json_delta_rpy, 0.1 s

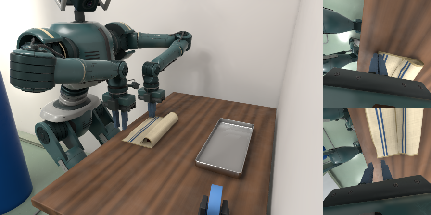R 288 -129 63, 0 0 -100, 100 2 0, 23. L 294 96 13, 0 0 -100, 100 2 0, 2. Base. Camera 757 -745 460, -41 82 -39, 90 44 0

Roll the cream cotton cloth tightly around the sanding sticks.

{"right": {"position": {"x": 0.0, "y": 1.6, "z": -3.0}}, "left": {"grip": 0.00}}
